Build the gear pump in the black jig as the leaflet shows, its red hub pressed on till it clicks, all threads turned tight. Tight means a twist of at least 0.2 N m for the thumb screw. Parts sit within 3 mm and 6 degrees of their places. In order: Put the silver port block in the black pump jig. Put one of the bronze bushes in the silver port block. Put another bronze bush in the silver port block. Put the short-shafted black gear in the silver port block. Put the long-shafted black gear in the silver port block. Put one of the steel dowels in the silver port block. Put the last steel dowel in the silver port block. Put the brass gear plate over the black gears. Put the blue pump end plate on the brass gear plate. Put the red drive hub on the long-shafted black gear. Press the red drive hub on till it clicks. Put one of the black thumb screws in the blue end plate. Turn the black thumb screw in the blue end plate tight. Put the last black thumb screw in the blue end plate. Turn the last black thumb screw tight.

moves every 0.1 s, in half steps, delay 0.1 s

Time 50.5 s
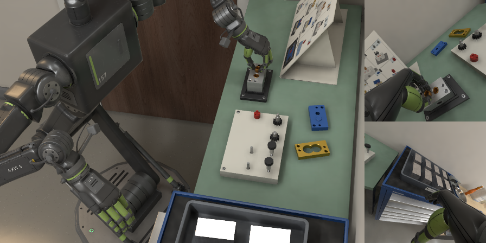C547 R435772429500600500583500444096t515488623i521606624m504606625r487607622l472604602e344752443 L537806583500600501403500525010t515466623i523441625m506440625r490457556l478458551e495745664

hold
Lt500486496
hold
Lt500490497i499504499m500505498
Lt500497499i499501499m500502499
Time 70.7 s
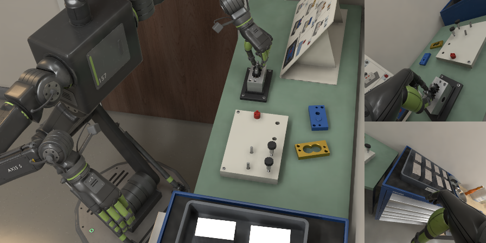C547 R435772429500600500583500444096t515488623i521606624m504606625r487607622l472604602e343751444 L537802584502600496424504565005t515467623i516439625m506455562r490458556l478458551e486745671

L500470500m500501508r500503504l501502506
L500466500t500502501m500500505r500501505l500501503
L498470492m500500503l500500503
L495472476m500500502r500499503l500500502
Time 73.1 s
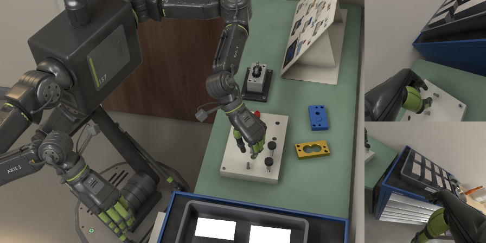C547 R435772429500600500583500444096t515488623i521606624m504606625r487607622l472604602e343751444 L522803490501600499428501570010t515471624i515436626m507456574r490459566l479461560e520742582

L500500502
hold
hold
L498512502t500497499i500504499
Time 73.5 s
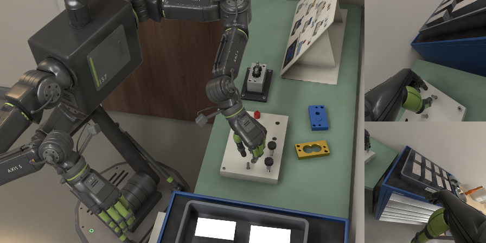C547 R435772429500600500583500444096t515488623i521606624m504606625r487607622l472604602e343751444 L523804489502600499429502570010t515471624i515436626m507456574r490459566l479461560e520743582

L498528504t501492498i501508498m500500498r500500498l500499498
L498530504t500498499i500503499m499500500r500501500l501500500
L500524502498498500500t500496499i500504499m500500499r500500499l501500499
L500516502t499503501i499497501m500500501r500500501l500500501
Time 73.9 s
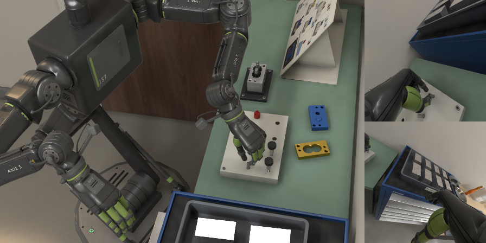C547 R435772429500600500583500444096t515488623i521606624m504606625r487607622l472604602e343751444 L522809489502600499429502570002t516466623i516441624m506456573r490460565l479461559e520746581

L500508504t500498500i500502500m500501500r500499500l500500499
L500504504t501494498i501506498m500500497r500500497l500500498
Lt500500501i500499500m500500501r500500501l500500501
L500498502t500498500i500501500m500500501r500500501l500500501
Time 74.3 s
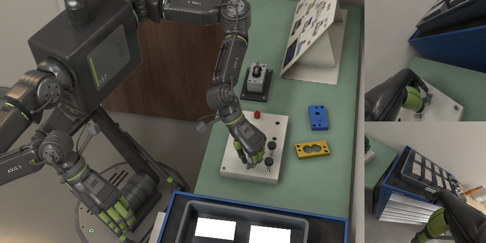C547 R435772429500600500583500444096t515488623i521606624m504606625r487607622l472604602e343751444 L523811489502600499428502570000t516464623i516444624m506456572r490460564l479461558e520747581

Lt500494499i501505499m500500498r500499498l500499498
Lt500491497i501508497r500500497l501499497
Li501508498m500500497r500500497
Lt501492498m500500497r500500497l501499498
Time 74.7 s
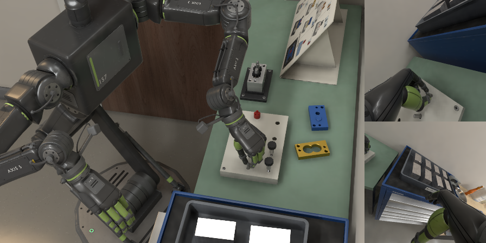C547 R435772429500600500583500444096t515488623i521606624m504606625r487607622l472604602e343751444 L523811489502600499428502570000t515463623i516444624m506456570r490459562l479460556e520747581

Lt501493498m500500497l500500498
Lt501492498i501508497m500500497r500500497l500500498
Lm500500497r500499497l500500498
L498496504
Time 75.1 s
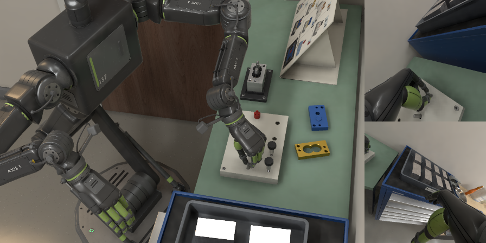C547 R435772429500600500583500444096t515488623i521606624m504606625r487607622l472604602e343751444 L523811489502600499428502570000t515463623i516445624m507456567r490459559l479460554e520747581

L498484504t501491497m500500497r500499498l500499498
L500472504e500480500
L498464510m500499498r499499498
L495462524
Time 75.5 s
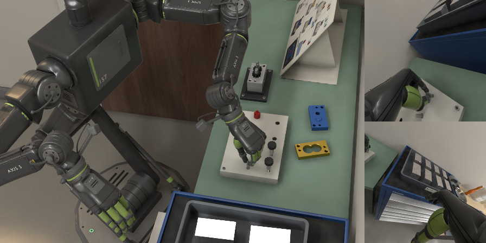C547 R435772429500600500583500444096t515488623i521606624m504606625r487607622l472604602e343751444 L522808489502600499428502570000t515463623i516445624m507456564r490458557l478459552e521744582

L489472559
L482480589
L479488605
L479488607e504488592
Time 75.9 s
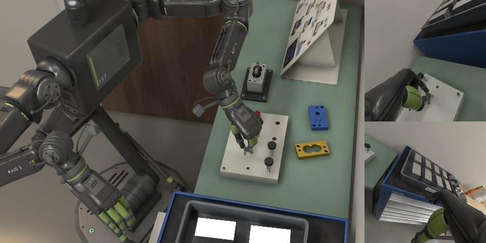C547 R435772429500600500583500444096t515488623i521606624m504606625r487607622l472604602e343751444 L519802506502600498428503570000t515463623i516445624m507455563r490458556l478459551e523742598

L481488607e498486598
L487488607e491490601
L495490608
L503488610
